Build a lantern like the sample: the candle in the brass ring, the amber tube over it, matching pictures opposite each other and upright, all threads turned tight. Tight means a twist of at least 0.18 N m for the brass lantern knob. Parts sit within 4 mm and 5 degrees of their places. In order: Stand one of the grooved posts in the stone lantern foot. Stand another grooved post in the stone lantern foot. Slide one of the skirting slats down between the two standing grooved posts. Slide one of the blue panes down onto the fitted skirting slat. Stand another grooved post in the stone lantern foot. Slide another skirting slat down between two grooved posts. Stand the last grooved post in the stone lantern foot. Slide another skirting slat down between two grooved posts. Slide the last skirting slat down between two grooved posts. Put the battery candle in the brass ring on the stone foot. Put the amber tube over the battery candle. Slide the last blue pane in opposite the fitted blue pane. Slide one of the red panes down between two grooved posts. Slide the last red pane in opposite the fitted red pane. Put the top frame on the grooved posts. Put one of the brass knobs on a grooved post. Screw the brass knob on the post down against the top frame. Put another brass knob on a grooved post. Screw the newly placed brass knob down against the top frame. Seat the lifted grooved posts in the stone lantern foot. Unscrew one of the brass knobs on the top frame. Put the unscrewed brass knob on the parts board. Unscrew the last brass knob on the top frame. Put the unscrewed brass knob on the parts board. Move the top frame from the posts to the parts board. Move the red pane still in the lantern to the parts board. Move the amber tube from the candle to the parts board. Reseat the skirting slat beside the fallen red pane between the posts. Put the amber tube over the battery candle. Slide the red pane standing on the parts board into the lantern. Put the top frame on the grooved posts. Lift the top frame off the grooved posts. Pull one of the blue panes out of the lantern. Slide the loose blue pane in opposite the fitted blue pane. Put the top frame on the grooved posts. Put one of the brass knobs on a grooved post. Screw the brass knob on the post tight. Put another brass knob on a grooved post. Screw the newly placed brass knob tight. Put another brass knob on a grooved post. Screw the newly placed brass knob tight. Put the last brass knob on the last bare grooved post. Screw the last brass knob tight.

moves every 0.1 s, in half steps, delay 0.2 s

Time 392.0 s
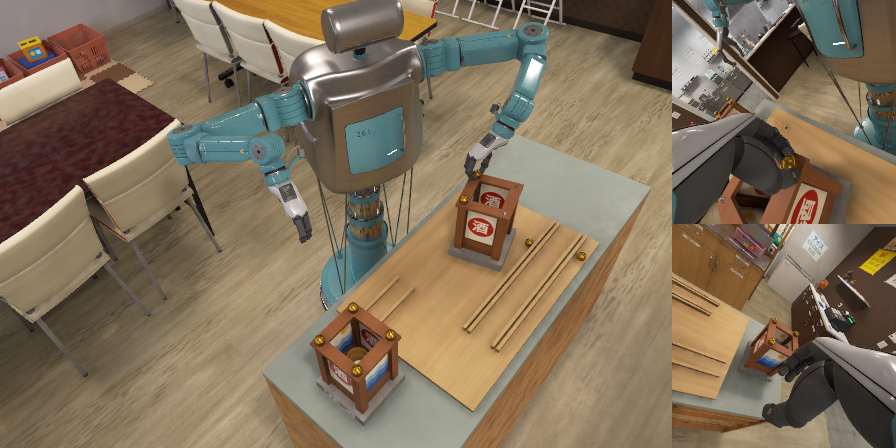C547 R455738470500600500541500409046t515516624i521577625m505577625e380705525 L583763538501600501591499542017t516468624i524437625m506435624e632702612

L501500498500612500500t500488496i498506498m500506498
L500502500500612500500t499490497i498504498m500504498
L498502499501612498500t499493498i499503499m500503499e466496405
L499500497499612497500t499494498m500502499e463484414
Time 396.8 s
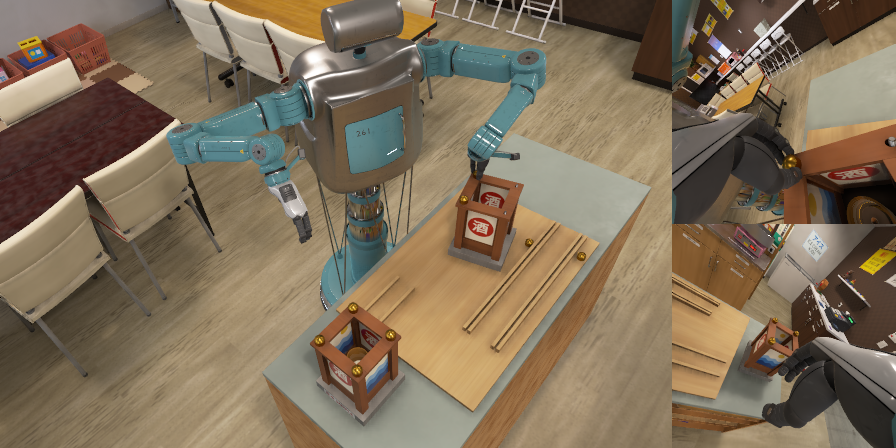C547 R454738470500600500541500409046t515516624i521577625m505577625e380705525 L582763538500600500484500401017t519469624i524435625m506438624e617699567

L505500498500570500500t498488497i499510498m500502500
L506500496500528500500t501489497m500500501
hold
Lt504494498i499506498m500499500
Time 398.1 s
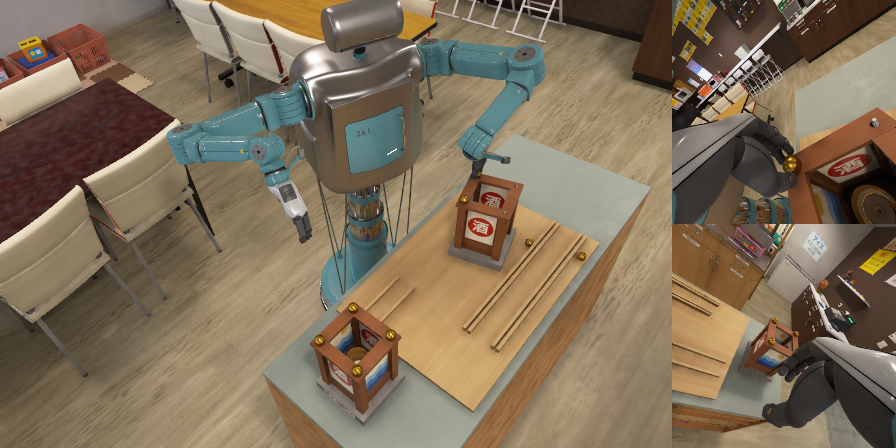C547 R454738470500600500541500409046t515516624i521577625m505577625e380704525 L583763538500600500483500402021t510470623i524432626m506436625e614694565

L502500501499388502500t504505501m500496501
L502500501500394500500t502502501
L502500501500430500500e525504546
hold
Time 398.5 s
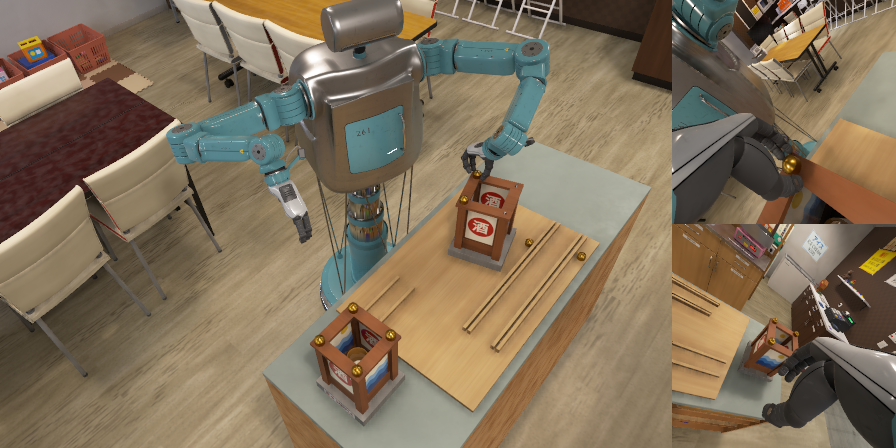C547 R454738470500600500541500409046t515516624i521577625m505577625e380704525 L583763538501600500561499421034t515478624i524429626m506428625e621696575

L498500499500496500500
L500500500
Lt500497500i500504500m500503500
Lt500494500i500506500m500505500
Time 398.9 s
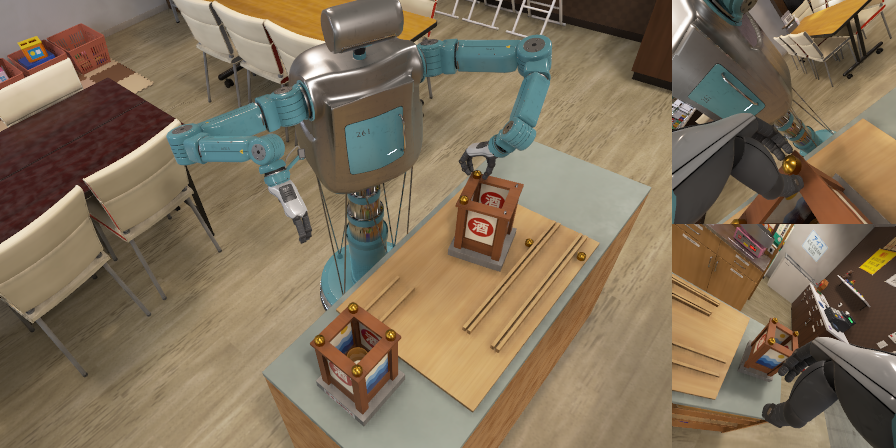C547 R454738470500600500541500409046t515516624i521577625m505577625e380705525 L583763538501600500576500436034t515478625i523429626m506429626e624696581

L499500497t500494500i500506500m500505500
Lt500495500i500507500m500505500
Lt500495500i500507500m500505500
Lt500495500i500501499m500506500
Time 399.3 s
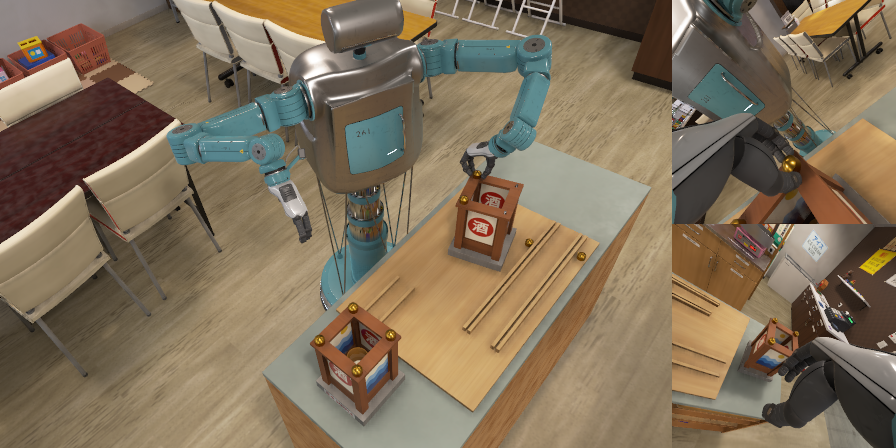C547 R454738470500600500541500409046t515516624i521577625m505577625e380705525 L583763537501600500576500435024t515472625i524434626m506433626e624696581

Lt500500499m500506500
Lt500495499i499507499m500502499
Lt501484495i499513497m500506496
Lt502475492i498517496m500510495
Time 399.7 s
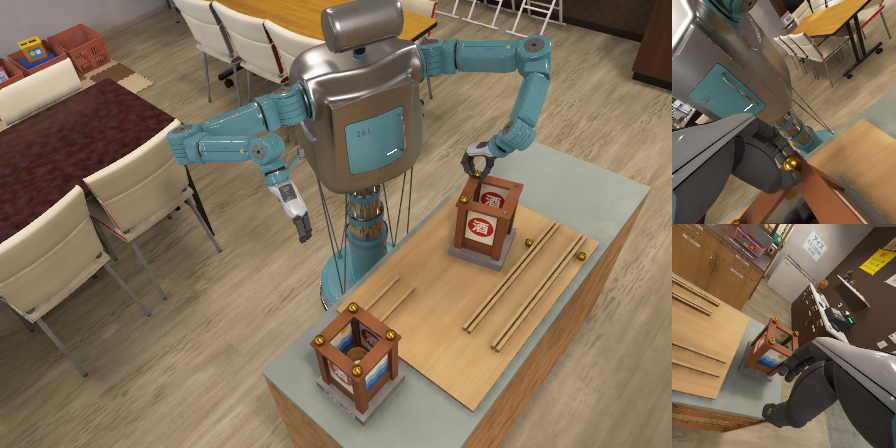C547 R454738470500600500541500409046t515516624i521577625m505577625e380705525 L583763537501600500576500435020t515471625i524435626m506438626e624696581

hold
L503500499499508502500t502478492
L500500500499518502500
L500500500500524500500t503475491i496516494m499511495
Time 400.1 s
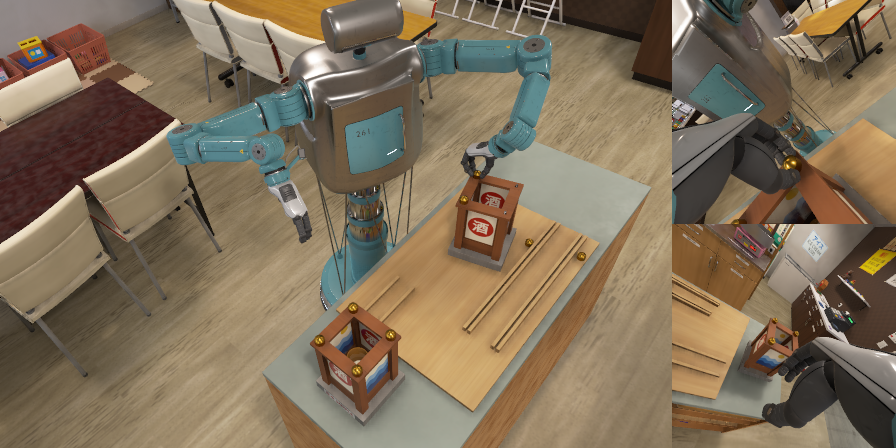C547 R454738470500600500541500409046t515516624i521577625m505577625e380705525 L583763537501600500576500435016t515469624i525437627m506439625e624696581

L500500500499524497500t503473489i496518493m499512494
L500500500499524497500t502470487i496519492m500513493
L500500500500524500500m500513494
L500500500500516500500t500470487e494496489
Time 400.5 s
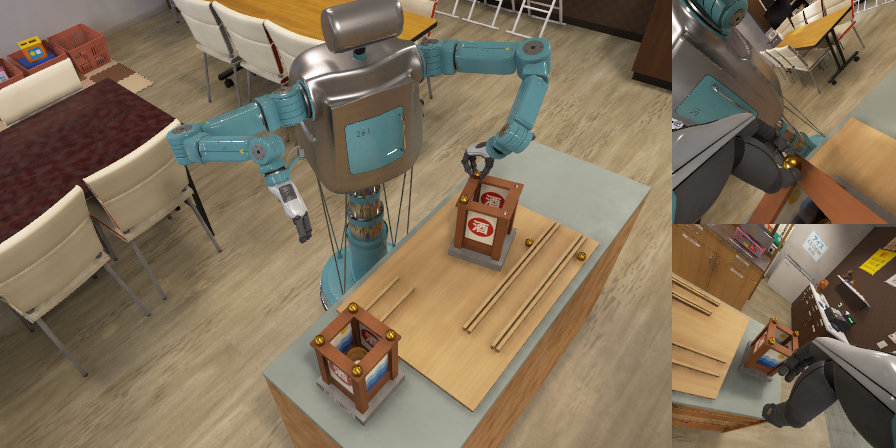C547 R454738470500600500541500409046t515516624i521577625m505577625e380705525 L583763537501600500564499423015t517468624i525437626m505439625e623697578

L502500501m500512494
hold
hold
L502500501500510500500t498471487
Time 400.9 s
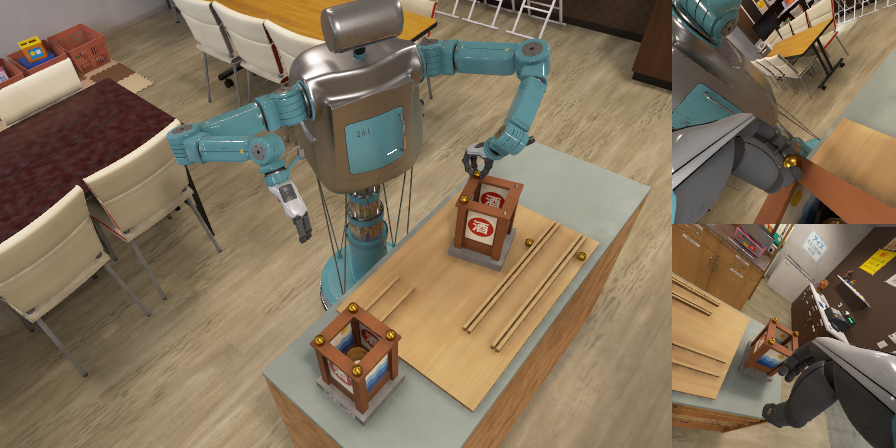C547 R454738470500600500541500409046t515516624i521577625m505577625e380705525 L583763537500600500557500418015t519468624i525437626m505440625e622696576

L502500501500520500500
L500500500500524500500
L502500501501524498500t496472488i496520493
L502500501501516498500
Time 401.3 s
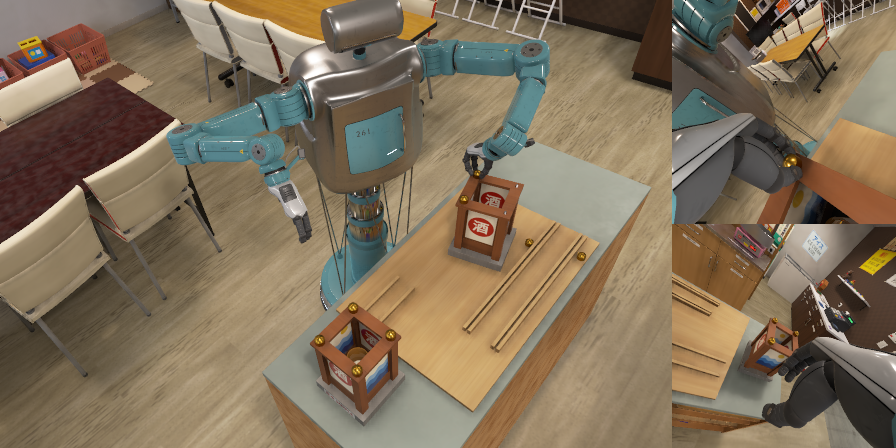C547 R454738470500600500541500409046t515516624i521577625m505577625e380705525 L583763537500600500550500413015t520467624i525436626m505440625e621696575

Lt494472488i496521492
hold
Lt493472488
L502500501498504499500t493469485i495523491m500513493
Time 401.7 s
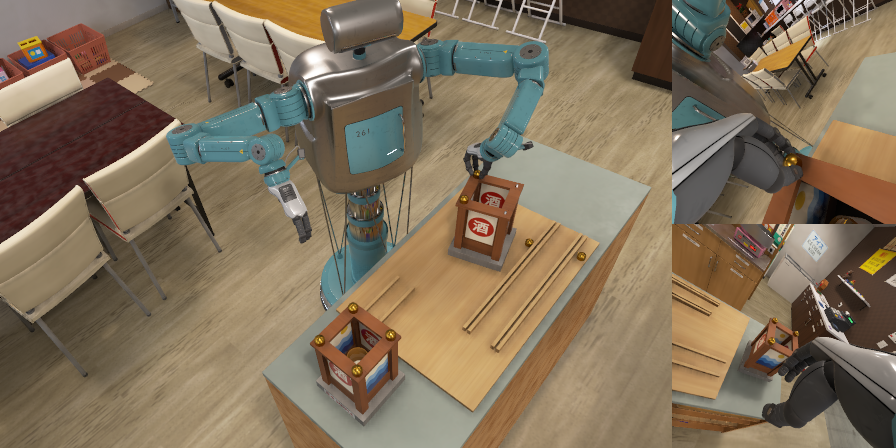C547 R454738470500600500541500409046t515516624i521577625m505577625e380705525 L583763537500600500542500409014t521467624i525436626m505440624e620697573

L502500501498512499500t494466484i495524491m500514493e494490493
L502500501500520500500t494466483i494524490
L500500500500524500500t494466483m501515492
L500500500501524498500
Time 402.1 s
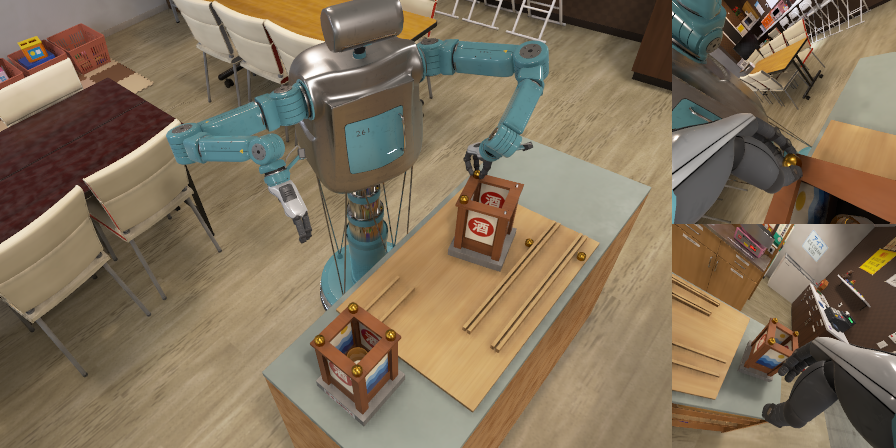C547 R454738470500600500541500409046t515516624i521577625m505577625e380704525 L583763537500600500538500407013t520467624i527438626m504440624e620696572

Lt493466484i498526490
L502498501499506497500
Lt490466483m501514493
Li490520492
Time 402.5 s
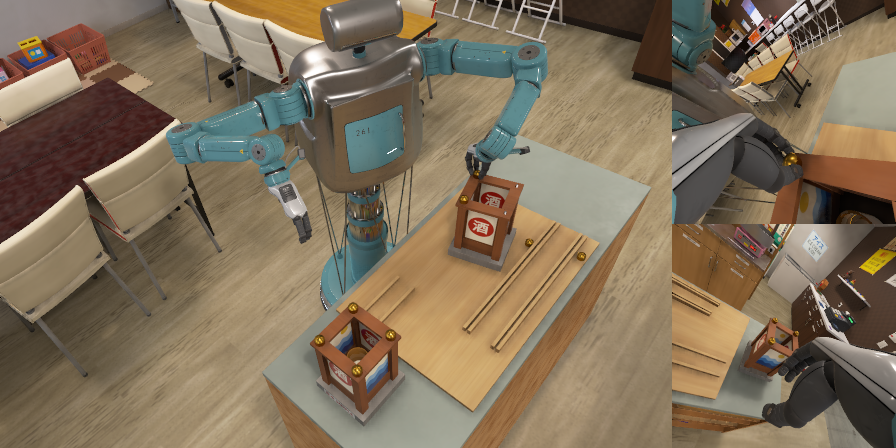C547 R454738470500600500541500409046t515516624i521577625m505577625e380704525 L582763537500600500526500404013t521467624i528437626m505440624e618696570

Lt500465483i488517493m500516492
hold
L501486503
L500470500t500466483i494523490
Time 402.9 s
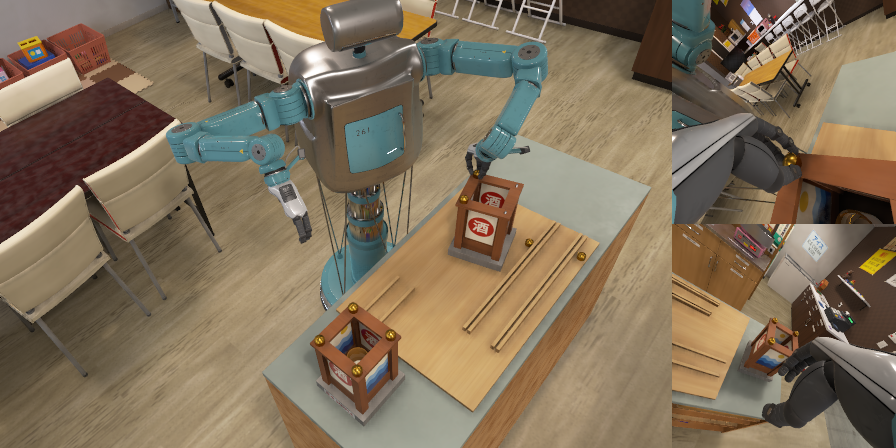C547 R454738470500600500541500409046t515516624i521577625m505577625e380704525 L583763537500600500526500403013t520466624i528437626m504439625e618695570

L500458500
L499458502
L499466502
Lt499465483i493521492m501515492
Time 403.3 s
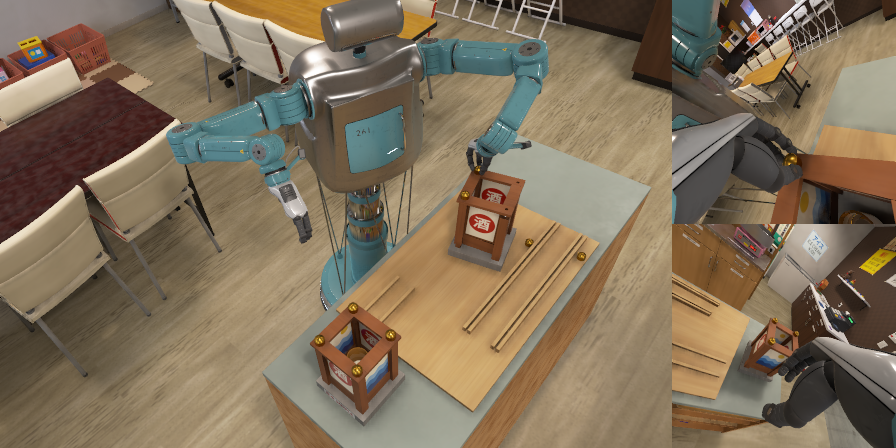C547 R455738470500600500541500409046t515516624i521577625m505577625e380704525 L583758537500600500526500403013t521467624i528437626m505440625e618694571

hold
hold
hold
hold
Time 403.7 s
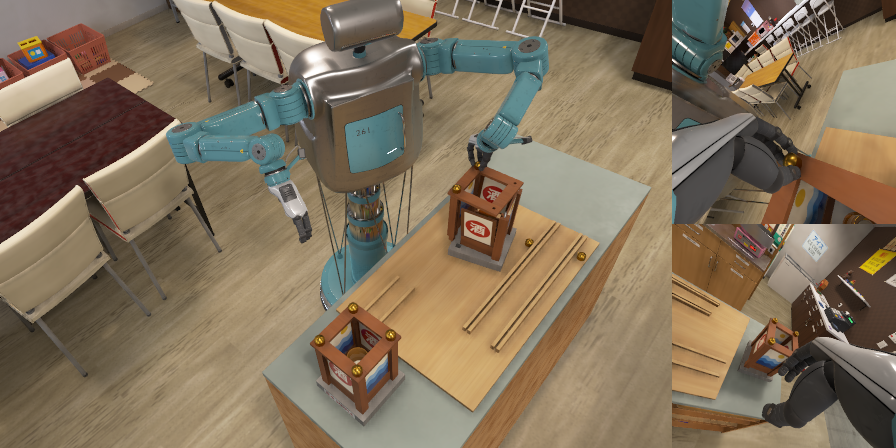C547 R454738470500600500541500409046t515516624i521577625m505577625e380704525 L583755537500600500526500403014t518466624i529438626m506438625e618692571

Lt502466483i492520492m499518491
hold
hold
hold
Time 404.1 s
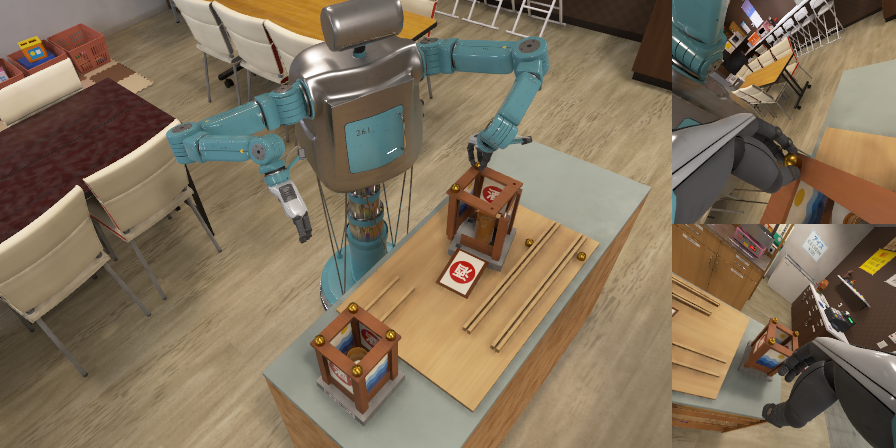C547 R454738470500600500541500409046t515516624i521577625m505577625e380704525 L583755537500600500526500403014t517466624i529438626m506438625e618692571

R506502502
R529518507499494497500
R558534512495486496500
R579546518494482493500
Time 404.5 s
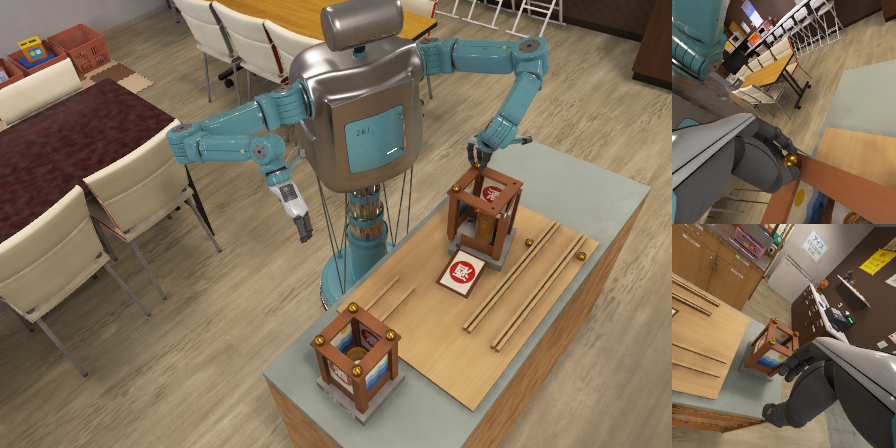C547 R456739470500600500541500409046t515516624i521577625m505577625e380704525 L583755537500600500526500403014t517466624i528437626m506438625e618692571

R588552522494480493500
R590556522494478493500 Lt504466483
R593556521494478493500e543502444
R593554521493478491500e552504443 Le502494501
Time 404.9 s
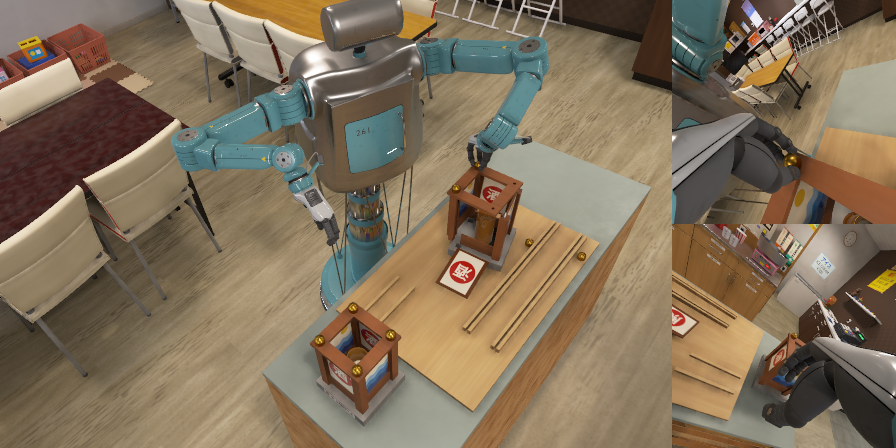C547 R473749474505600496553494415046t515516624i521577625m505577625e385704517 L583755537500600500526500403014t517466624i528437626m506438625e618692571

R593552521493478491500
R590554522495478491500
R590556522494480493500
R591556521492480493500
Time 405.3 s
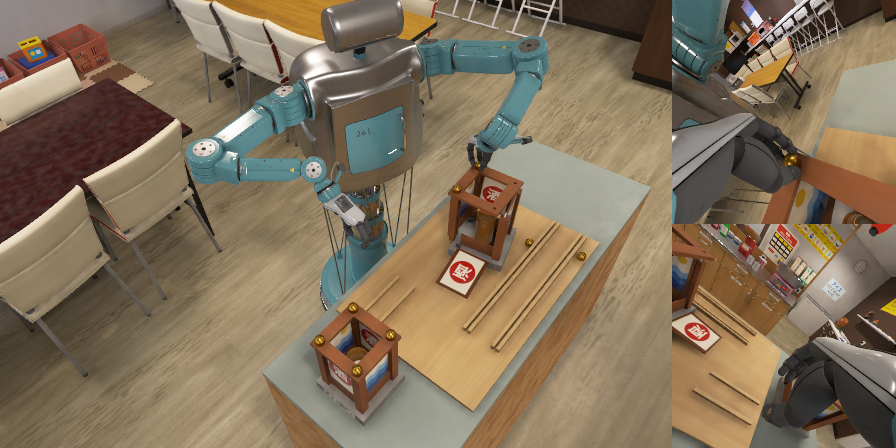C547 R493760478511599493566487426046t515516624i521577625m505577625e396706505 L583755537500600500526500403014t518466624i528437626m506438625e618692571

R591554521492478493500e574538460 Li493519493
R591554521495478491500e578536466
R591554521495478491500
R591556521492480493500
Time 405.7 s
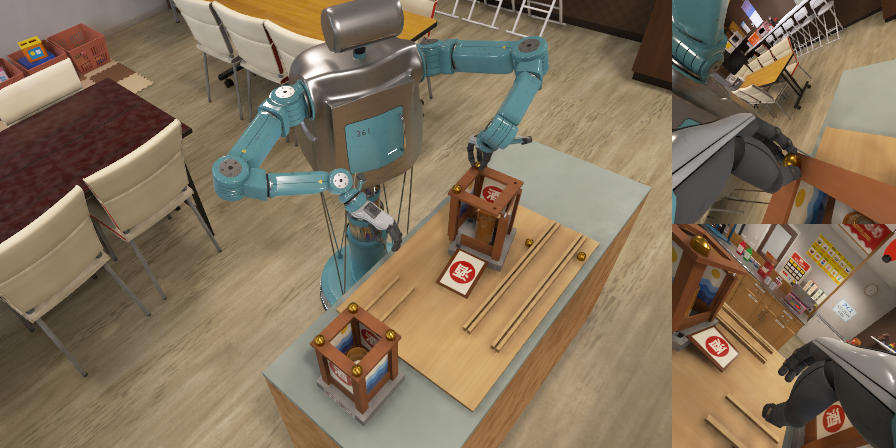C547 R512772483517598490576481438046t515516624i521577625m505577625e412713495 L583755537500600500526500403014t518466624i528437626m506438625e618692571

R591554521492480493500
R591554521493478491500e578548494
R591554521495478491500
R589556520494480493500
